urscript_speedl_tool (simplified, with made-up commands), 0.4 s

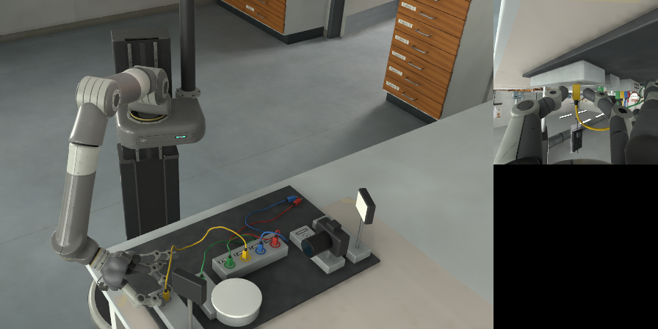R -185 1223 1139, 85 50 -14, 18 -4 98, 25, tips 0 -25 176, 30 120 161, 0 23 178, -30 120 161. Base. Camera 1285, 2 57 82, 100 -4 0

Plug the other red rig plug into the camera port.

speedl(in_tool([0.001, 0.001, -0.017, 0.00, 0.00, 0.00]), a=5)
rq_move(211)
set_thumb([0.000, 0.002, 0.000])
set_index([0.000, 0.003, -0.003])
set_middle([0.000, -0.003, -0.001])
set_ring([0.000, 0.004, -0.002])
set_base([0.000, 0.000, 0.000])
